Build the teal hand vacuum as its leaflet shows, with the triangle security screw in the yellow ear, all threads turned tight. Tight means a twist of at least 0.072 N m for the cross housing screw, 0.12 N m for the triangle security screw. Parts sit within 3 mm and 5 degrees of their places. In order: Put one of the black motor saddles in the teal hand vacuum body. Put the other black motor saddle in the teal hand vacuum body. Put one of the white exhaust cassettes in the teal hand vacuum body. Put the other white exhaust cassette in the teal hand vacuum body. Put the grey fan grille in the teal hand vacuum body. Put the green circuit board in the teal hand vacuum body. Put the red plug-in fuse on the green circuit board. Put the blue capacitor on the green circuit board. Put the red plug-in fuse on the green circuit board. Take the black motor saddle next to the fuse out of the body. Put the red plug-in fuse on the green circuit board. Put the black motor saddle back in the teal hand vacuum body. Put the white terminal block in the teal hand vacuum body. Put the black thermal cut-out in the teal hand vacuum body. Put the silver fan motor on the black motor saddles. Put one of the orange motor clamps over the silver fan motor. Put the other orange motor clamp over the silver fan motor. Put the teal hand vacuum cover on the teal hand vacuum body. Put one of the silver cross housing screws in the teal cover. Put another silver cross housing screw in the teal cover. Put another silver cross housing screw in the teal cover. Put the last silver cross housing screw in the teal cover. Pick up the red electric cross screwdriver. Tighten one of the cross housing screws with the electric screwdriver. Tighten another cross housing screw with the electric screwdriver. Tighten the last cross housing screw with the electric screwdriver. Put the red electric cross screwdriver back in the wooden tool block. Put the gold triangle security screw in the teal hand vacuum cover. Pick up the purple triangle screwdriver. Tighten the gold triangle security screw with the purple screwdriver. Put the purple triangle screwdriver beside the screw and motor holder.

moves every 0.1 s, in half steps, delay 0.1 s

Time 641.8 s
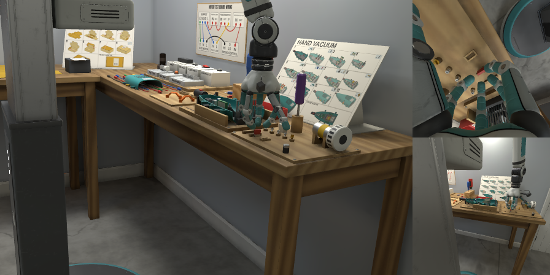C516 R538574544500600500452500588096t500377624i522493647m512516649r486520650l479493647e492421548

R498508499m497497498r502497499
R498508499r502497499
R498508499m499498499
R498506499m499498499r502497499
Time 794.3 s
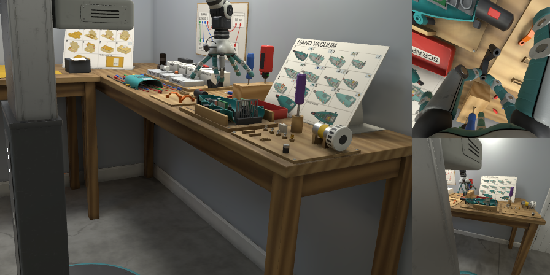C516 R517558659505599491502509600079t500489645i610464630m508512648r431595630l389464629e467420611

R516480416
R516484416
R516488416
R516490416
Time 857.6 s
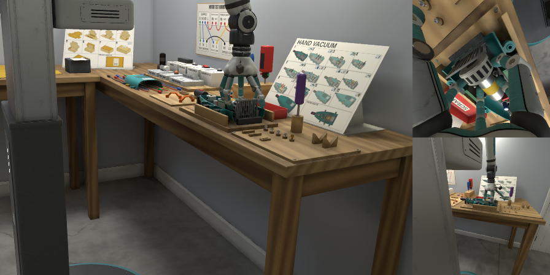C516 R529568588502600497450504587116t500381627i542489648m526530647r475530647l459488647e484414577

Ri508497500l493497500
R498500499i499500500m500501500r500501500l502500500
Ri494502500m498497500r502497500l506502501
Ri493502500m496494500r504494500
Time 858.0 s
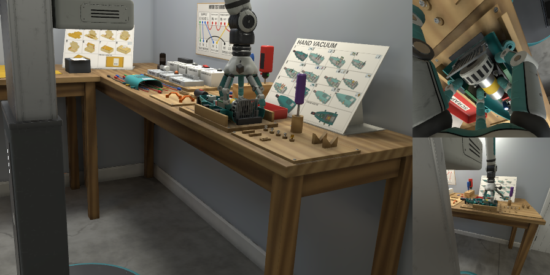C516 R528568589502600497450504587120t500381627i547487648m526533647r474533647l455486648e484414577

Rm495492500r504493500l504501500
Rm495492500r502497500
Rr502498500
Rm496497499r502500499
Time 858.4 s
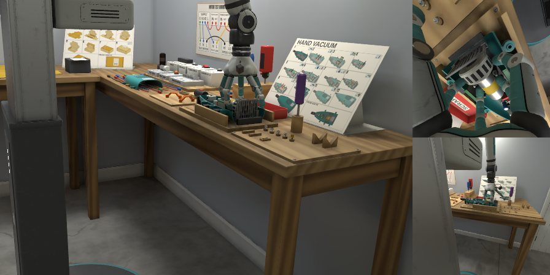C516 R528568589502600497450504587113t500381627i542488647m525526648r475529648l459487648e484414577

Rm496501498r503501499
Ri502497499m503507499r497507499l497499499
Rm507512499r494511499
Rm509513500r492513500
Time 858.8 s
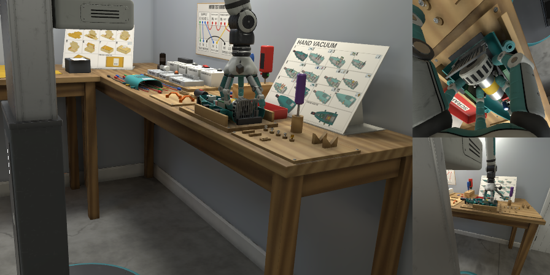C516 R528568588502600497450504587119t500381627i543487647m526531647r474533647l457486647e484414577

Rm512514500r490512500
R497500498m513511501r489508501
Rm511504502r490500502
Rm508494502r492491502
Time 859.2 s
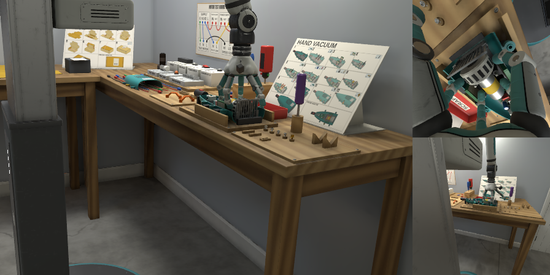C516 R529568588502600497450503587131t500381627i544486647m530540648r470541647l456486647e484414576

R496502500498500499500m507487502r493483502
Rm507482501r493481501
Rm506480499r496480498
Rm504482497r497486496
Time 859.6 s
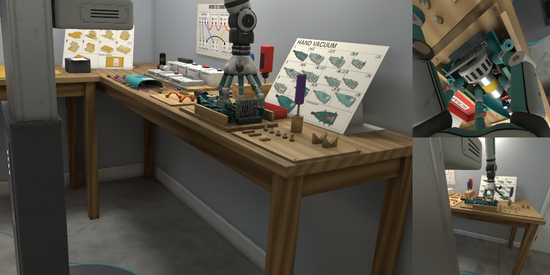C516 R528568589502600497450504587117t500381627i544486647m530527650r470526650l456486647e484414577

Rm503492495r497498496
Rm504508498r499511498
R499500494m498513498r505516498
R498484496m494517498r505519499
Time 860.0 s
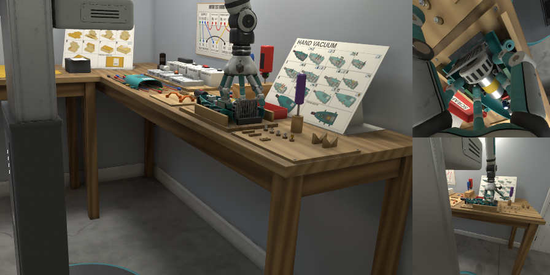C516 R529568588502600497450504587116t500381627i544486647m530525647r472527646l456486647e484414577

R497466498m495520499r503521500
R498446499m498512500r499506502
R495436504m502502501r497498502
R480438528498500499500m502496501r498493501
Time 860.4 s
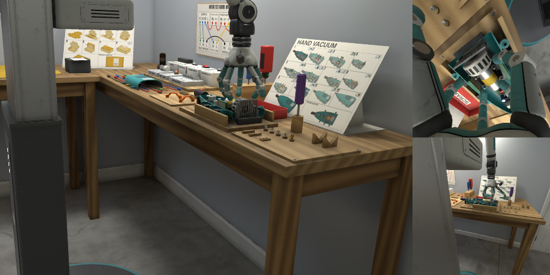C516 R528558589502600496450504587129t500381627i544486647m526542646r474541647l456486647e478406575

R461450556m501495501
R447468575498500499500
R443484585497500498500
R444496583m500499500
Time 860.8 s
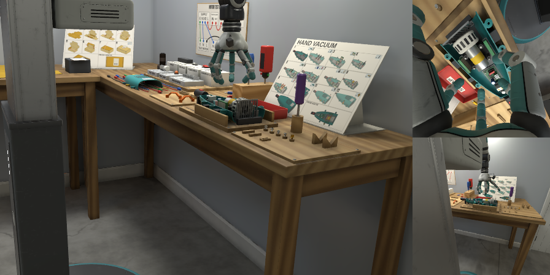C516 R518550604504600494450507586124t500381627i544486647m527537647r473537647l456486647e468401583

R447502578498498499500
R452508567498498499500
R458514556498500499500
R468520544
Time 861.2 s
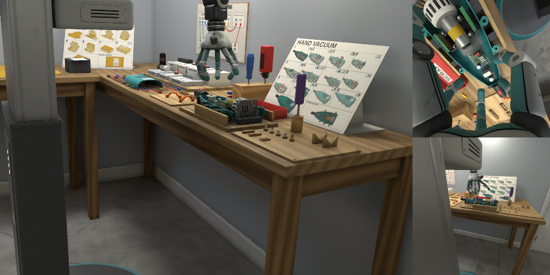C516 R508552620505600492450510586124t500381627i544486647m527537647r473537647l456486647e464402592

R476522535500500500500
R485522521
R491520511500500500500
R494512501
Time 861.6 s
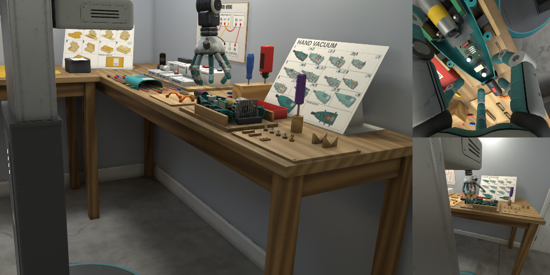C516 R504557625505599491450511586124t500381627i544486647m527537647r473537647l456486647e464405598

hold
hold
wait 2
B500501500
B500507500
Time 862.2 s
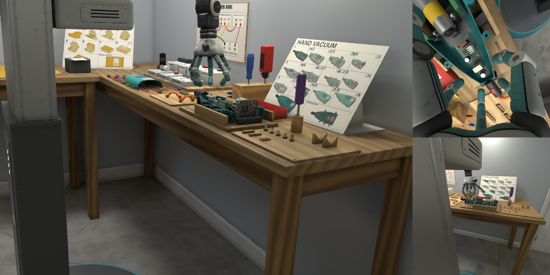C516 R504558626505599491450510586124t500381627i544486647m527537647r473537647l456486647e464406598

B500518500
B499531500
B499542500
R495500504 B499549500
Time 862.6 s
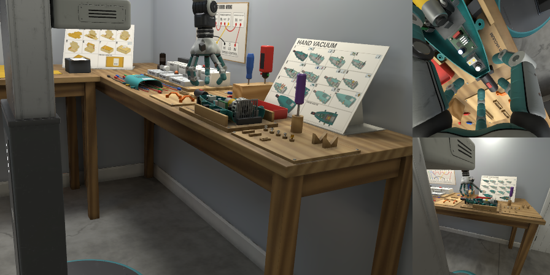C516 R498558636505600491450510586124t500381627i544486647m527537647r473537647l456486647e458406609

B499553500
B499552499
B500548499
B500541500
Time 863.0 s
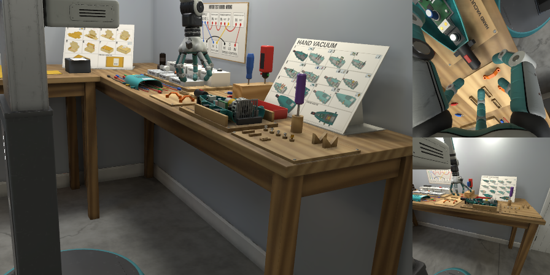C516 R487558656505599491450511586124t500381627i544486647m527537647r473537647l456486647e447406628

B499532500
B499520500
hold
hold
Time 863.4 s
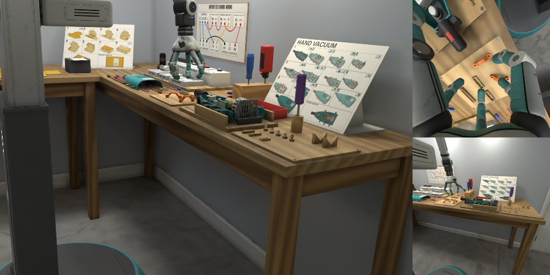C516 R482558664505599491450511586124t500381627i544486647m527537647r473537647l456486647e443406636

hold
hold
hold
hold
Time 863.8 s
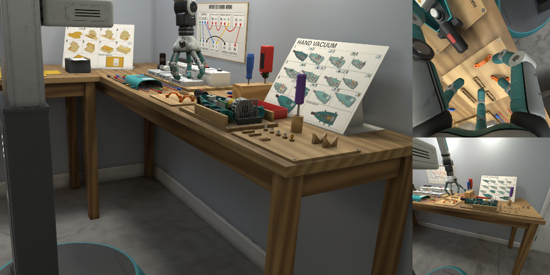C516 R483558664505599491450510586124t500381627i544486647m527537647r473537647l456486647e443406636

hold
hold
Ri502499500l498499500
Rt500508507i522493500m494492502r506492502l478493500
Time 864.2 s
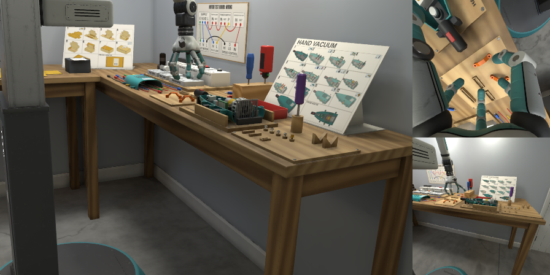C516 R483558664505599491450510586124t500381627i544485647m527537647r473537647l456486647e443406636

Rt500522517r506492503
Rt500524516i522493499m494492502r506492502l478493499
Rt500538516i522493496m492489499r508489499l478493496
Rt500542512i522493495m491488498r509487498l478493495
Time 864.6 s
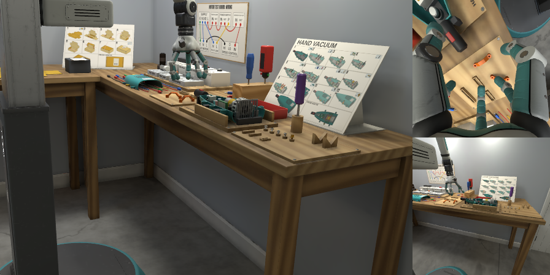C516 R482558664505599491450510586092t500407645i569477646m520528649r480528649l431478646e443406636

Rt500543507i522493494m491488497r508488497l479493494
Rt500542500i520494492l479493492
Rt500538496i517495493m497496499l483494493
Rt500532495i513496494l487496494
